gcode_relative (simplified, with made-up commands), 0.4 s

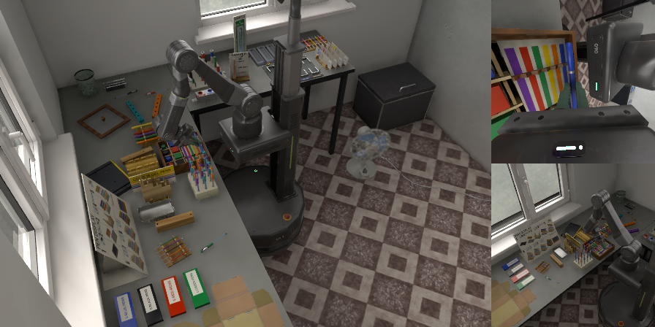R 314 -20 72, -67 4 -74, -74 5 68, 10. Base. Camera 735 1463 1514, -28 -63 -72, -90 43 -2

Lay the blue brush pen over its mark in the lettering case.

G91 G1 X0.1 Y0.2 Z-12.6 A0.0 B0.0 C0.0 S15.0
